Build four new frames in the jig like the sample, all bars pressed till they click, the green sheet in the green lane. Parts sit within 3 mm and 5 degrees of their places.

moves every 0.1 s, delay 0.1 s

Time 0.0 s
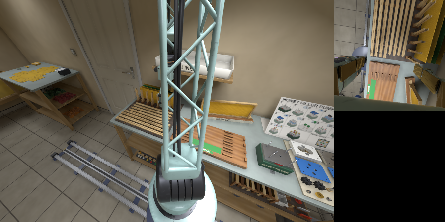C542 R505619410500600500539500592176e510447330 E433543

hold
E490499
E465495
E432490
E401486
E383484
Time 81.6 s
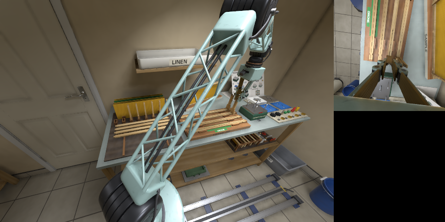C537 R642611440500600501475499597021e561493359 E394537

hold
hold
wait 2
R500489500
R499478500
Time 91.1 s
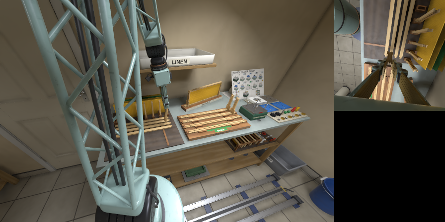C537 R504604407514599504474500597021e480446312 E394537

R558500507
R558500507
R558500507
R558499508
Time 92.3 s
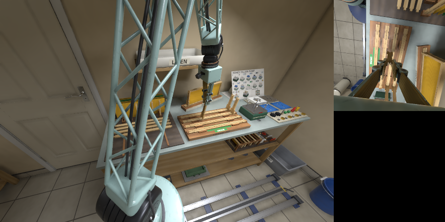C537 R574604416515599504474500597021e508454328 E394537

R558501508
R559501509
R559500509
R558500508
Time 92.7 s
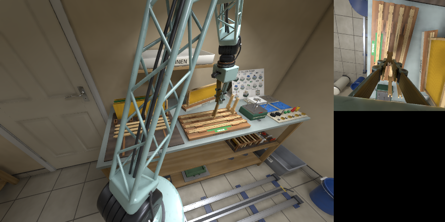C537 R598604419515599504474500597021e521460334 E394537

R558500509
R558500508
R558501509
R554501508
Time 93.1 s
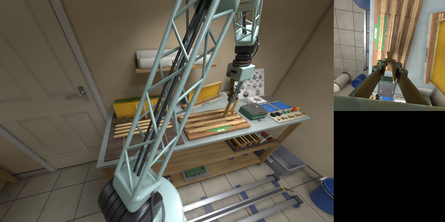C537 R621603422515599504474500597021e535467340 E394537

R549501508
R541502507
R532503505
R521505504
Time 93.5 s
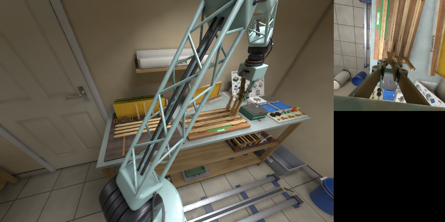C537 R640604425515599504474500597021e547475345 E394537

R513505503
R507504502
hold
hold
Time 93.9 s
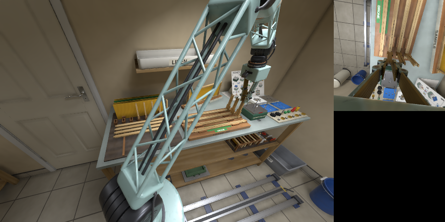C537 R645605426516599505474500597021e551478346 E394537

hold
hold
R500505500
R500510500
R500512500
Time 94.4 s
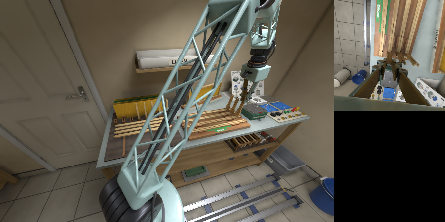C537 R645606426517598505474500597021e551478347 E394537

R500510499
R500508500
R500508500
R500508500
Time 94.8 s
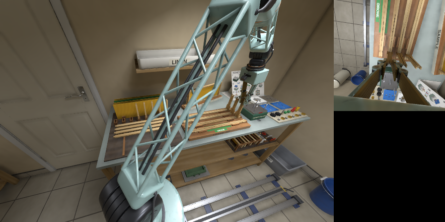C537 R645610426517598505474500597021e552480347 E394537

R500507500
R501510500
R501513500
hold
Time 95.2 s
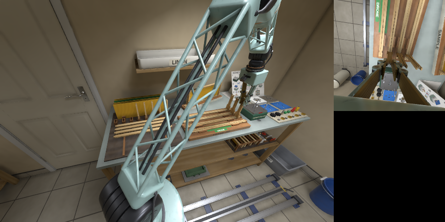C537 R645611426517598505474500597021e553480348 E394537

hold
R501506500
R500501500500500501513
R500500500
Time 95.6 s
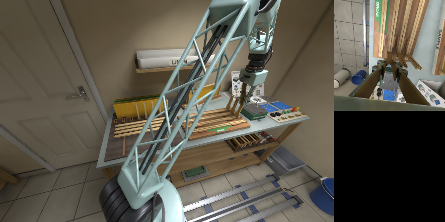C537 R645611426517598505474500597021e552480348 E394537

hold
hold
hold
hold
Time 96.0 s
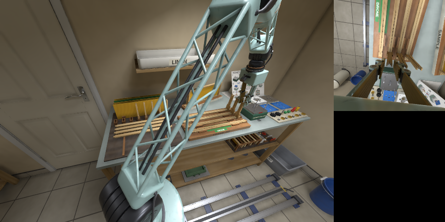C537 R644611426517598505474499597034e552480347 E394537

hold
hold
R498488500
R495478499
R491474498
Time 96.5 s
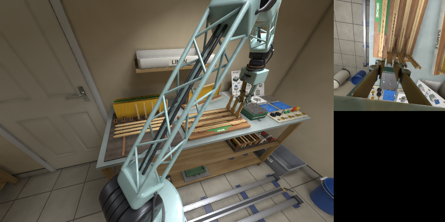C537 R644608426516599505474499597034e552479347 E394537

R487481498
R474487496500500499500
R459490494500500498500
R448495493500500498500
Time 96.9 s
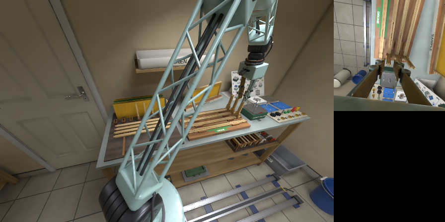C537 R636601424517598506474499597034e546474343 E394537

R444499492499500498500
R442502492499500499500
R441502492500500499500
R442501492500500499500
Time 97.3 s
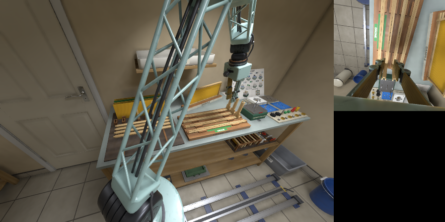C537 R613601421522597506474500597034e530464337 E394537

R442500492
R442500493499500500500
R442501492499500500500
R441500492500500500500
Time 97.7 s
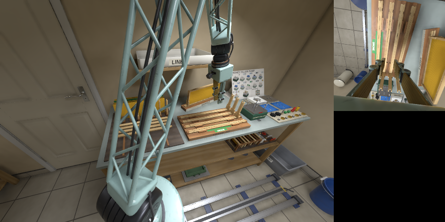C537 R589601418525596507474500597034e514456330 E394537

R442501492500500500500
R443501492500500500500
R442501492499500500500
R442501492500500500500
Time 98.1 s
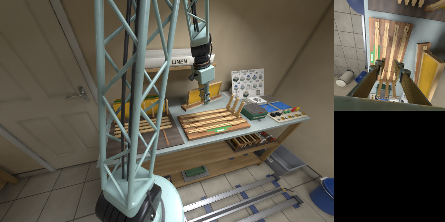C537 R568601415528596508474500597034e501451323 E394537

R442501493
R443502492500500501500
R442502493499500500500
R442502493499500500500
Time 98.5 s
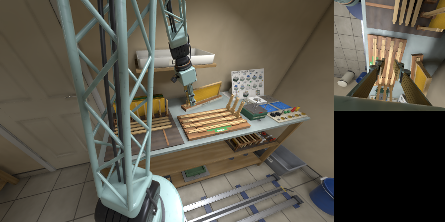C537 R544601411531595509474499597034e490448316 E394537

R442501493500500501500
R442501492500500501500
R441501493499500501500
R442502494499500501500
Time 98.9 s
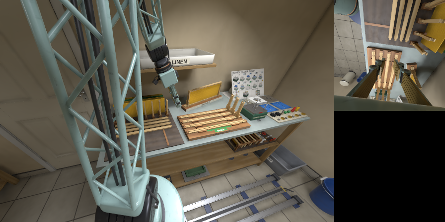C537 R517602408535593510474500597034e481446311 E394537

R442502493499500501500
R442502493500500500500
R441502494
R441502496499500501500
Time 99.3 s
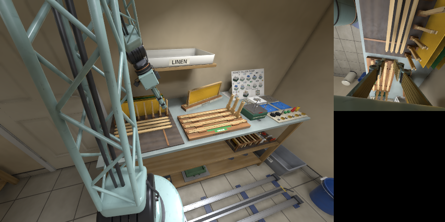C537 R493602404538592510474500597034e474446309 E394537

R441502498499500501500
R441503503
R443502509
R445502519
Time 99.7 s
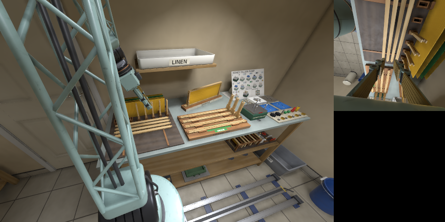C537 R472603404540591511474500597034e465447311 E394537

R448502526498500504500
R453502532499500505500
R461502533499500505500
R470503530499500505500
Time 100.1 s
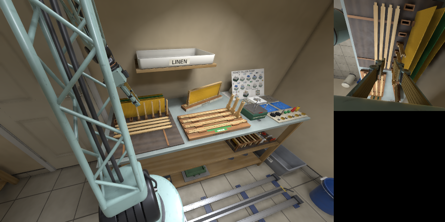C537 R448603414537592509475501597034e456450322 E394537

R478504526
R486504519
R492504513501499503500
R497503507
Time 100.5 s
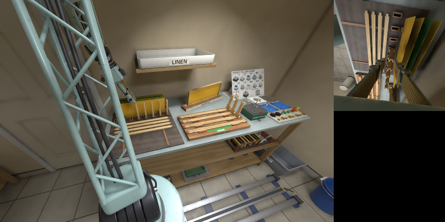C537 R440605423535593508475502597034e451454331 E394537

hold
hold
hold
hold
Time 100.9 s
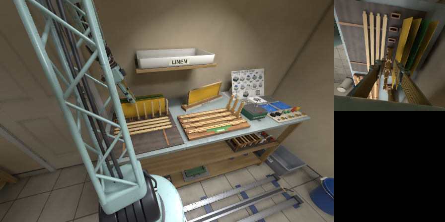C537 R440605424533594508474500597034e451454332 E394537

hold
R503509501
R506519501
R508525502
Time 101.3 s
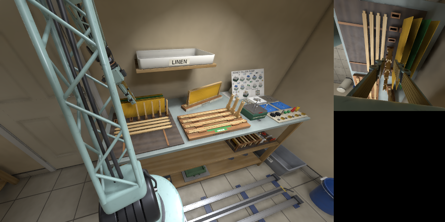C537 R440608425533594509474500597034e451455332 E394537

R508523501
R507517502
R505511501
R502505500
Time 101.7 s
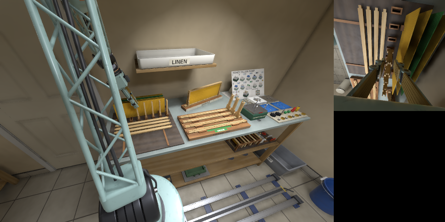C537 R443616425533594508474500597034e450457338 E394537

hold
R500500500
R500500500500500500476
hold
hold
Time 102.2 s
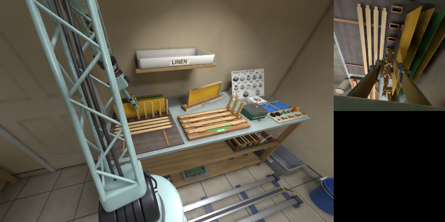C537 R444617425533594509474500597034e450457338 E394537

hold
hold
hold
R500499500
R500491500
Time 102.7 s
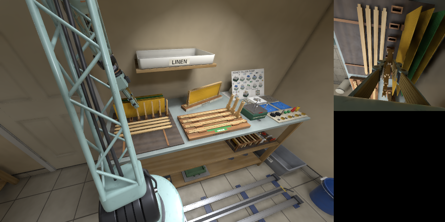C537 R444617425533594509474500597021e450457338 E394537

R500484500
R500486500
hold
hold
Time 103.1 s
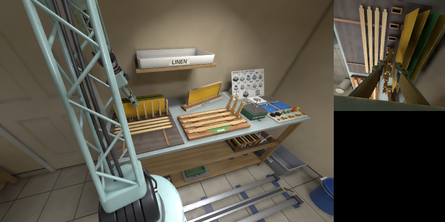C537 R444612425532594509474500597021e451456336 E394537

R500500500
R500498500
R500491499
R501484497
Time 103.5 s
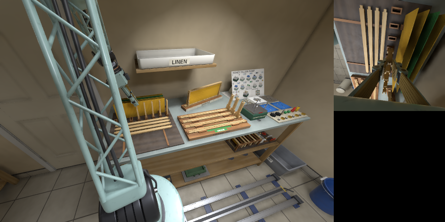C537 R444612425533594509474500597021e451456336 E394537

R504482488
R509486478
R517492465
R526496457
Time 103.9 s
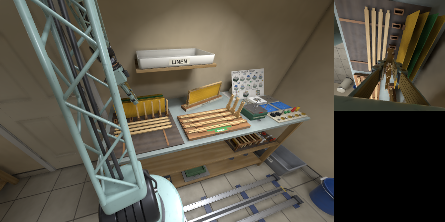C537 R445606421533594509474500597021e455453328 E394537

R536499460
R544499469
R552500482
R556499491
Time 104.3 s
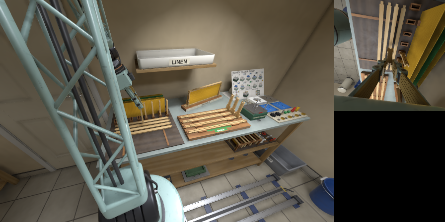C537 R457605407532594511473498596021e463447314 E394537

R559499499
R558498503
R559498506
R558499506
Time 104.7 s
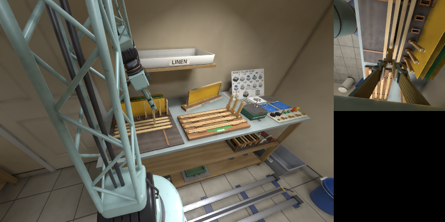C537 R483605403530595508474500597021e471446309 E394537

R559499506
R559499504
R559499503
R559499503
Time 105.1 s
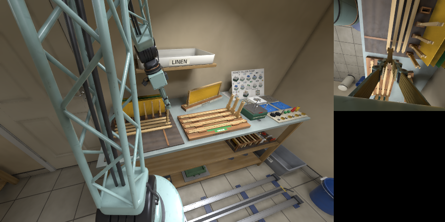C537 R506604405530595508474500597021e478446310 E394537

R559499503
R560500502
R559500502
R560499503
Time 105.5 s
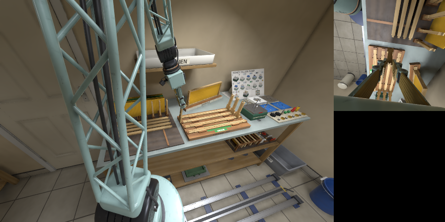C537 R530604406530595508474500597021e485447312 E394537

R560499503
R560500504
R560499504
R559499504
